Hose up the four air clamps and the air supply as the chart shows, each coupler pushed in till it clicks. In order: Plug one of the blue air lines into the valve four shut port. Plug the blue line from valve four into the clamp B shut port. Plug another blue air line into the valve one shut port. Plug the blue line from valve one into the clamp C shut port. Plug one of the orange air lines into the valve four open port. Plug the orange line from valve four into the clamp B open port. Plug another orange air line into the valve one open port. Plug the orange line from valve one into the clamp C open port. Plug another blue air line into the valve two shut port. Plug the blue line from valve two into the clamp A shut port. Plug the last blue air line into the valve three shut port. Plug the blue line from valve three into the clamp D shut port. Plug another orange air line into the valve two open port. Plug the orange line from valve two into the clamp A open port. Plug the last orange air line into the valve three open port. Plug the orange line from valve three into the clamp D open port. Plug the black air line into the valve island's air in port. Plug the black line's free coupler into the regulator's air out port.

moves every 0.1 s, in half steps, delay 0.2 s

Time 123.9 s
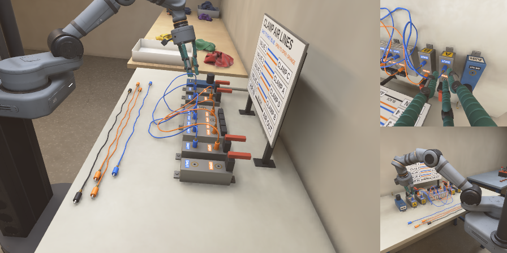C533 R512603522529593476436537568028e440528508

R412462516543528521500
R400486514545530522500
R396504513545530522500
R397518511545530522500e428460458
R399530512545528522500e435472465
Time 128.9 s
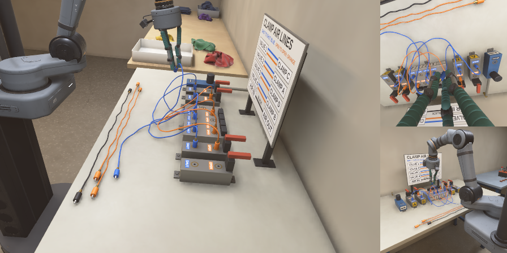C533 R497584475527595488452525584017e419507478

R561526389460482483500
R550548407462484484500
R538570431464484482500
R519584469472484485500e523536530
R502586498479488490500
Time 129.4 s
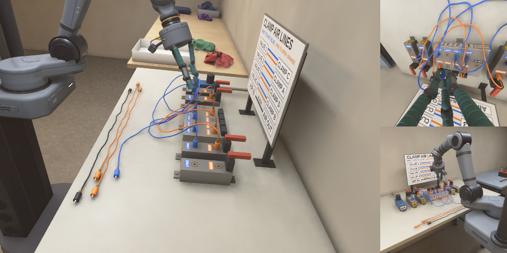C533 R512593445545580461447559560017e426510477

R493568507487492496500
R495550505494496497500
R498532500
R498516500
R498506502
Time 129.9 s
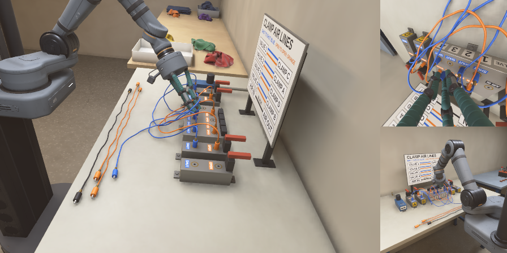C533 R514610443553571454447570547017e430520482

R500504502
hold
hold
hold
hold
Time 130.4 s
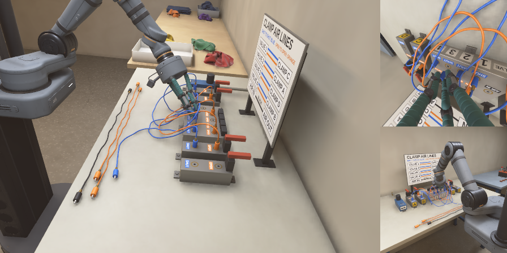C533 R514612443553571454447570547017e430520482

hold
hold
R498506498
R499512496
R499516496502500502500
R498516498
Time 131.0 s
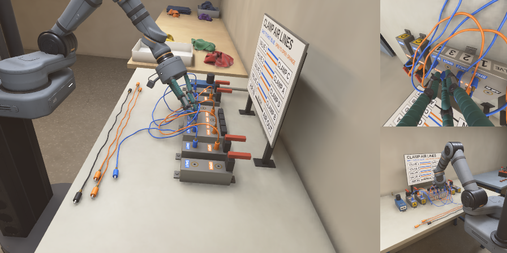C533 R513613443553571454447570547017e431521482

R500512500
R500510500
R500510500
R500510500
hold
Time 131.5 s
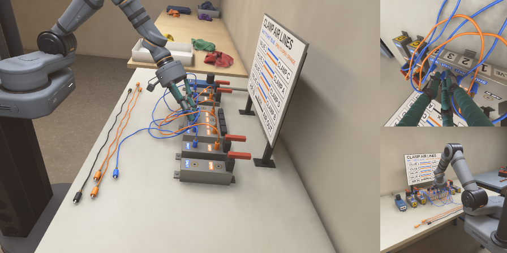C533 R513616442553572455446570547017e432523482

hold
R500506500509500510500
R498504498515500519500
R501504496519500521500
R499504496519500521500
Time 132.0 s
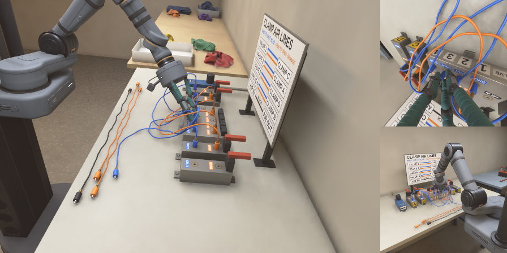C533 R513616442548577458442564551017e435520479

R497506495517500521500
R497508495515500521500
R494514497510500514500
R494520497
R494524499
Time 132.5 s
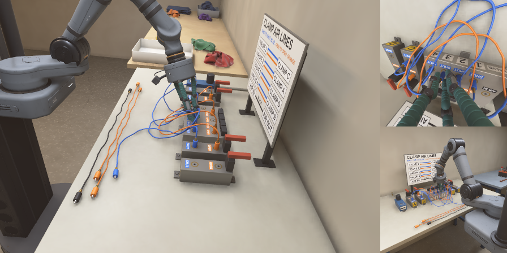C533 R514617443535589471433545559017e441515468

R494526499
R494520497
R494518497503502505500
hold
hold
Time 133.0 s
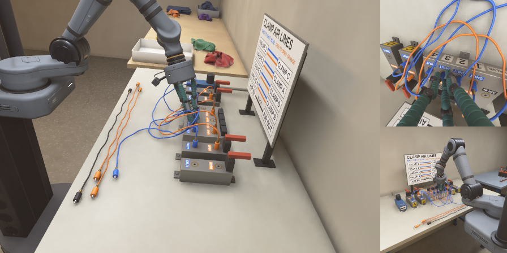C533 R514618443536589471433546558017e441516468

R496506497501502506505
R496496497
R496494497
hold
hold
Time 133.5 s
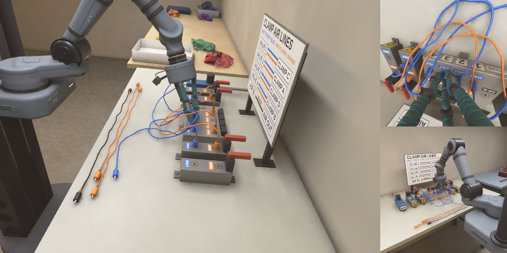C533 R514618443533590472432543559018e442515467

hold
hold
R498496498498500500510
R498498498
hold
R500500500
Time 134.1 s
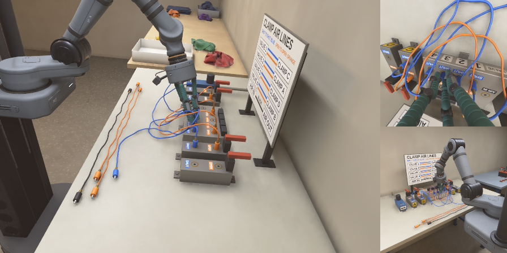C533 R513617443533590472432544559023e442515467

R500496500
R498488500
R495470503
R491450507498500502500
R483426507493498505500
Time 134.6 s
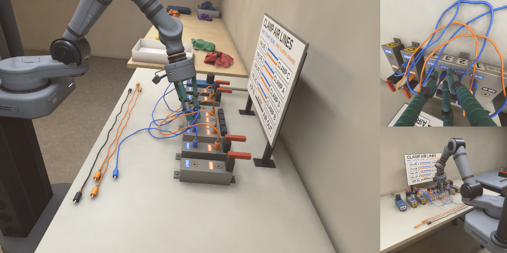C533 R513615443533590471432544559028e440514467

R471412503487496508500
R449418479482494511500
R425436453479494515500
R410464432479494515500
R406486421481496515500
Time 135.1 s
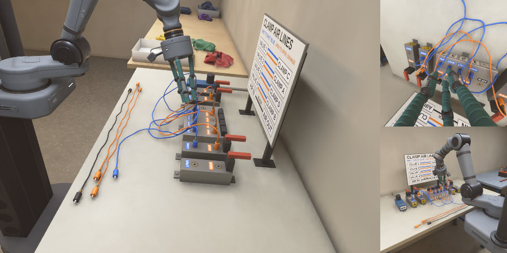C533 R503595441529588463427545552028e425507469

R405502415479496515500
R407510414479494515500
R407518416479494517500
R409526416479496517500
R412538418479496515500e489500504
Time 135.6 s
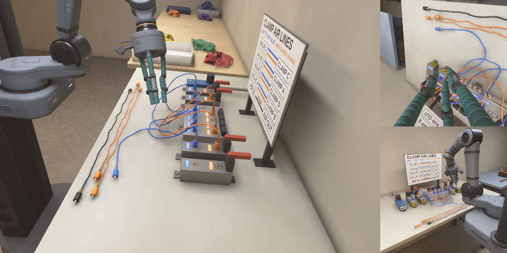C533 R478593420521584449419544539028e410504466

R417552425479496515500e513504508
R438568447481496515500e547510500
R458580463486496514500e574520484
R478582472488496510500e582534473
R494574475488496508500e574546470
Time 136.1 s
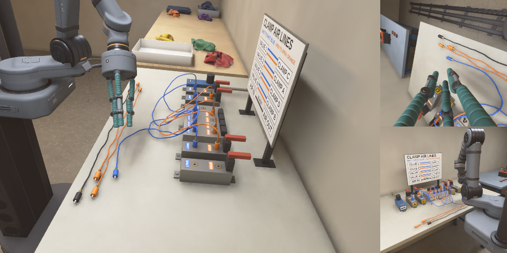C533 R457606400513575435412539528028e417506464

R506558477491496507500e557546473
R511540482e536536480
R510524488e516524490
Re505512497
R500502500
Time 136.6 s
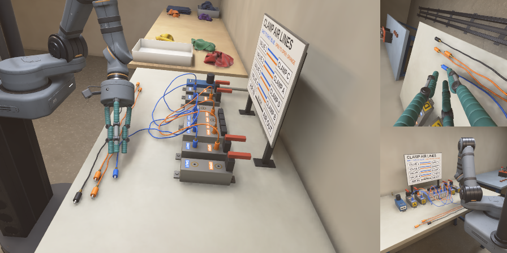C533 R457622393510571430409535522028e430516458

R500502500
hold
hold
R499508482
R498516463
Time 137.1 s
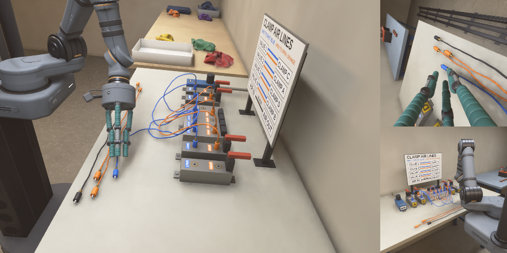C533 R458623393511571430409535522028e430516458

R499526457
R498532465
R499528482
R501522496498500500472
R500512502
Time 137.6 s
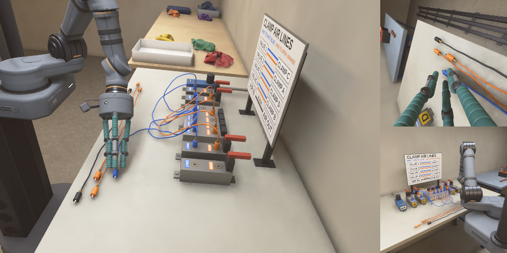C533 R457629384510571430409535522028e433522449

R500506500
hold
hold
hold
hold
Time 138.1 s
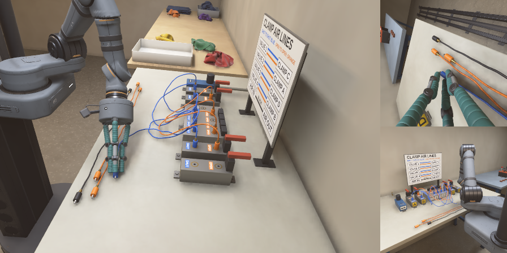C533 R457631384511570430409536522018e434523449

hold
R502480502502500500500
R503456507506502499500
R503440507515508496500
R505438507521512493500
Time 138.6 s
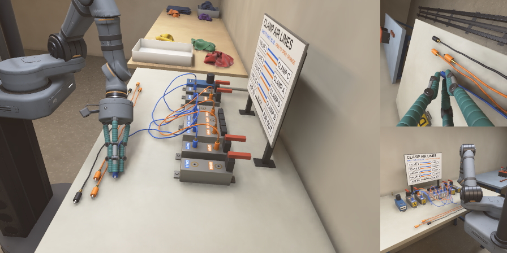C533 R458628385510571430409535523017e432519451

R509442506524514492500
R508446503522512489500
R508450501522510489500
R506450501522510491500
R510444502524514492500
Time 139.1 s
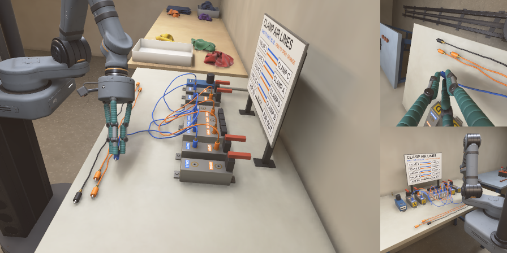C533 R459612387509582443415536539017e420507453

R516438503528516488500
R519434507533516487500
R536430506539518486500
R560428504545522483500
R589438503550526480500
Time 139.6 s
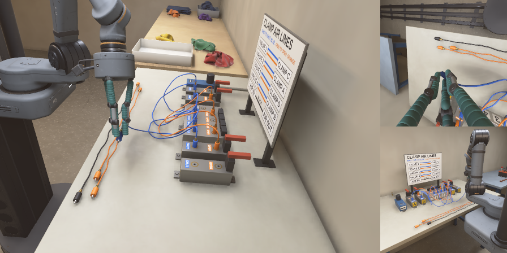C533 R462596388511593464426532559017e412505448

R606458497552526480500
R614480495552526478500
R617500491550526478500
R617512489548528478500
R617524491551528476500
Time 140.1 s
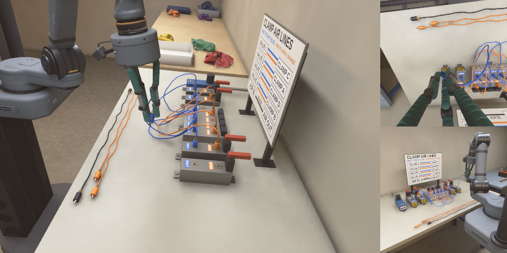C533 R488584387524597505447509584017e429511421

R596546494549528476500
R566572495546528477500
R535582498542524481500
R511578498533520483500
R500564500522514489500
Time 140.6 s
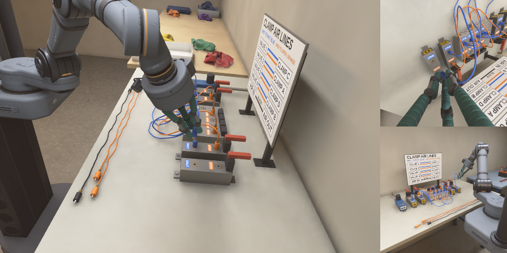C533 R512597385545581537467476592017e440526399

R498550502511508496500
R500534502504504499500
R500520502
R498510500
R500504500
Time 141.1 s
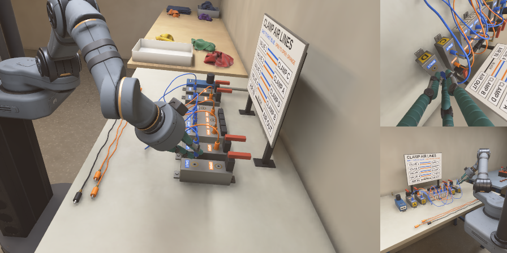C533 R513610385555571544473465590017e440531394

hold
hold
hold
hold
R500508500
R500516500502500500500
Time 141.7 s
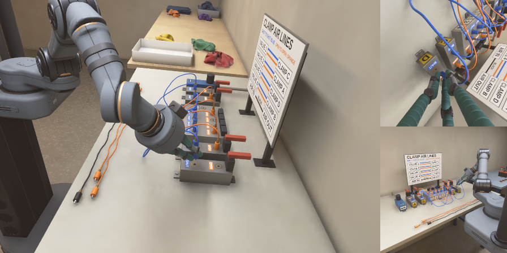C533 R513611385555571544473465590017e440532394

R500516500
R500514498502500500500
R498512500
R500510500
R500510500
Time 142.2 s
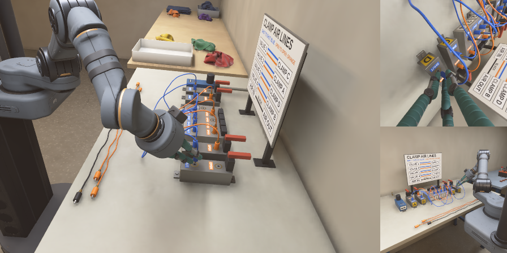C533 R513615385554571545473464589017e441534393

R500508500
R500508500
hold
hold
R500504500492500511500
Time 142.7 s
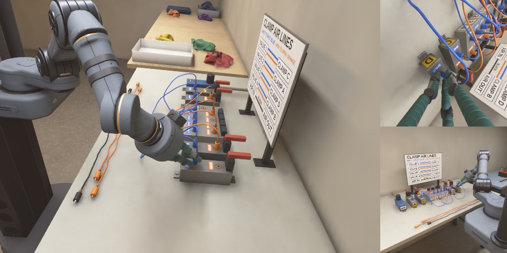C533 R512616385555570545473464589017e442535392

R500504500485500518500
R498506500482500521500
R496508497482500521500
R496510497482498521500
R496512497482498521500
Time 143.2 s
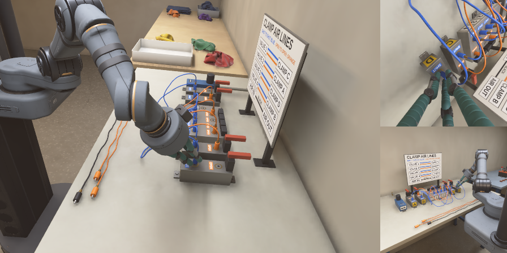C533 R513616385546580538478469592017e444532398

R496516497
R496522497495500507500
R496526497
R498524498
R498520498
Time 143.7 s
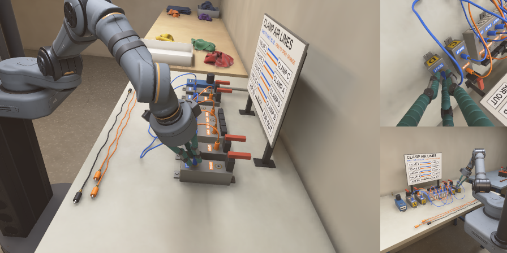C533 R513617385537588531480475595017e447532401

hold
hold
R498508500497500504504
R498498500
R498496500499500504500
hold
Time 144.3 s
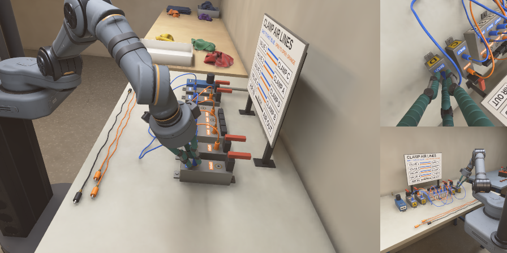C533 R513617385537588530480476595018e446531402

hold
R498496500
hold
hold
R498498500500500500510
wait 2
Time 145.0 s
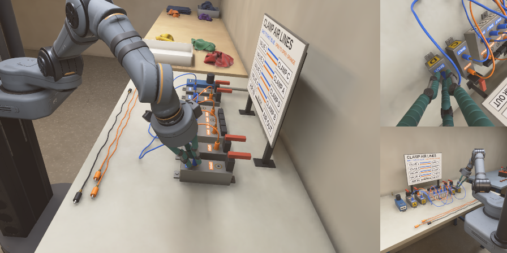C533 R513617385536588530480476595018e447531402

R500500500
R500498500
R500490500
R495470495498498500500
R491452492496496501500
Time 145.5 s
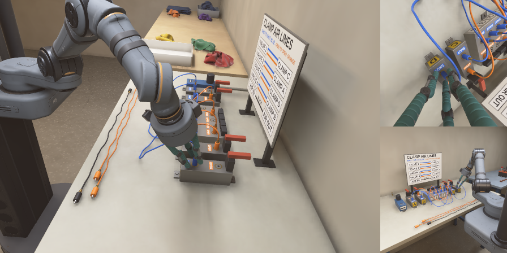C533 R512616385536588530480476595028e446531402

R488440490487492506500
R484436489480486509500
R467430489471478513500
R443428487463474516500
R416444490459472517500
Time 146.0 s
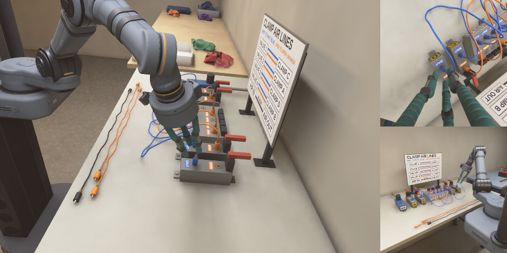C533 R509602383529593522473486595028e443524407

R395468497456470519500
R383490497454468521500
R378504500454468523500
R380516500456468523500
R383524499456470523500e438474593
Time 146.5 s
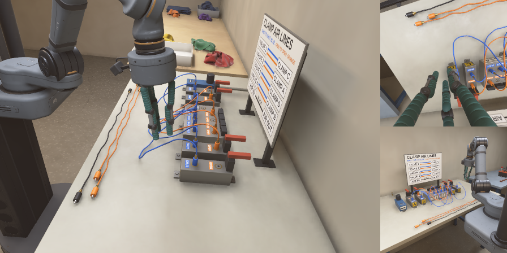C533 R483592381512598488449517584028e426509429

R387540497454470523500
R399550499456470521500
R431554501467476517500
R465550500478484513500e520504524
R480548501482488511500e536510514
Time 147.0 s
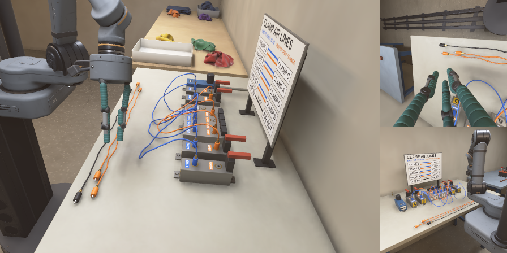C533 R453601380503587450424535555028e413505449

R479548503482488511500e536514506
R482550499482486509500e537524498
R489552492482486509500e540536490
R498552489482488509500e539542484
R506544487487492506500e534544481
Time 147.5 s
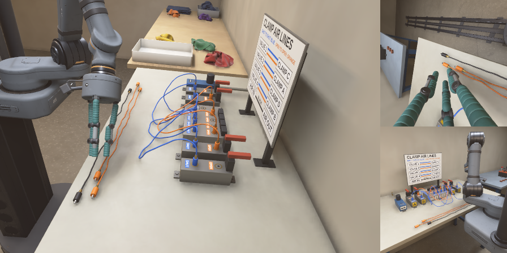C533 R447614378503577436415536538028e423510449

R511534486491494503500e520538487
R508520491e509526495
R503508496
hold
hold
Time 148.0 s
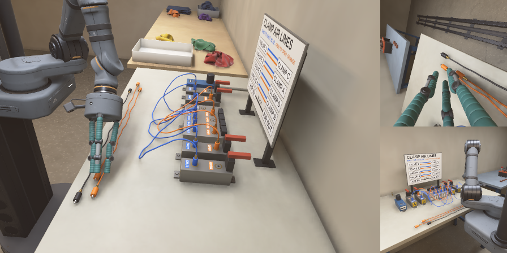C533 R449623375505570429411535529028e428518446

hold
R498502498500502500500
R497508481500506500500
R496516465500508500500
R495526459500510500500
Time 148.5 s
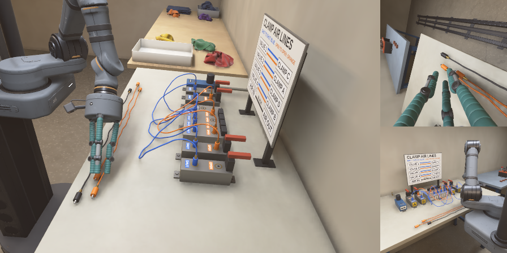C533 R449623374504570429412535531028e429519445

R496532465500510500500
R499528480500506500500
R501520494500502500472
R500512500
R498508502
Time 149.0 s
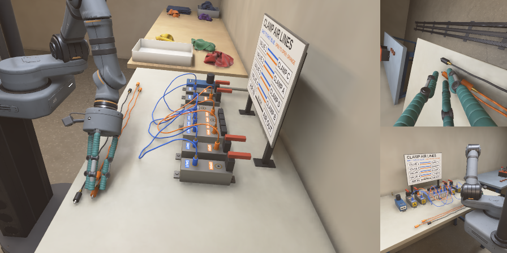C533 R448630365498571429414535537028e433524437

hold
hold
R496504499
hold
hold
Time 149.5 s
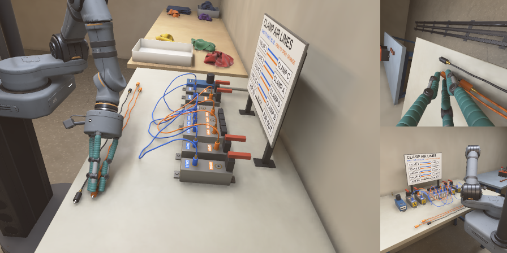C533 R448631366499570429414536537018e433525437

hold
R501484506
R504462513502502498500
R509438518509504495500
R511424520515508494500
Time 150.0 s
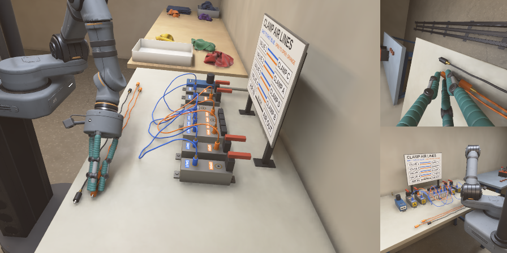C533 R448628367499571429414535537017e432522439

R515426521519510493500
R515432519520508491500
R515434519520508489500
R520428526522512489500
R532420538526514488500
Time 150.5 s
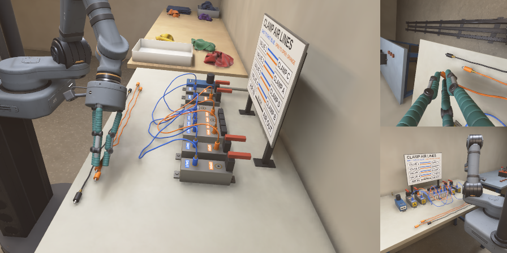C533 R451609372499580440420535549017e421507446

R548422553531514485500
R562432567535514484500
R574444577537516484500
R585458585537516482500
R591474588537516482500
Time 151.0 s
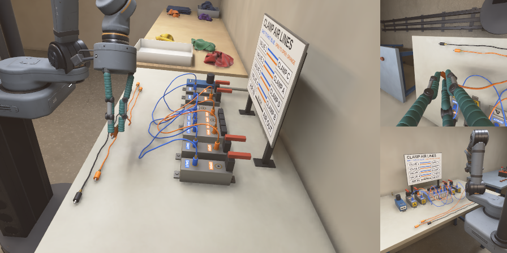C533 R464589386504593464432529567017e416505448

R591484588537516482500
R595492589537516482500
R595498589537516482500
R594502591538518480500
R595504589536518480500
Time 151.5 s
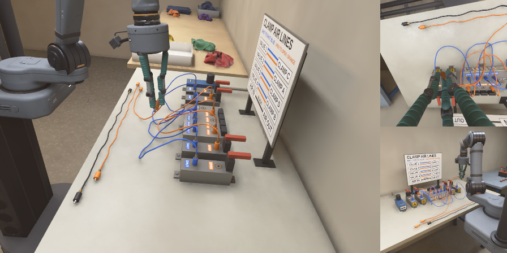C533 R489584410517598495447513584017e427507443

R595508589536518480500
R595512589536518482500
R593516588536518482500
R591522588536516480500
R580536578536516480500
